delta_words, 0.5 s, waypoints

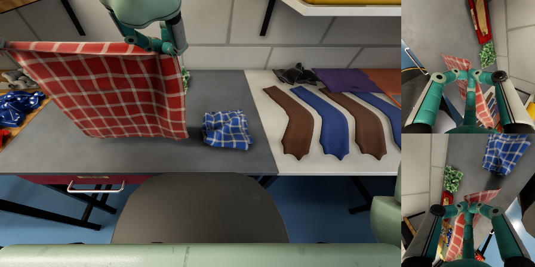R -58 101 272, 0 80 60, -22 59 -78, 0, tips 0 -9 144, 3 6 143, -7 5 144. L -351 102 272, 0 80 59, -19 -58 79, 1, tips 0 8 142, 4 -7 141, -9 3 141. Base. Head 0 52. Camera 1207, 0 78 62, 100 0 0

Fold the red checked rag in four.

R right 1 up 18 near 10 tipaway 3 tipright 1 open 23t500522485i477483478m527483476 L left 2 up 19 near 9 tipaway 3 open 16t500483489i479516480m526507481 B500500500
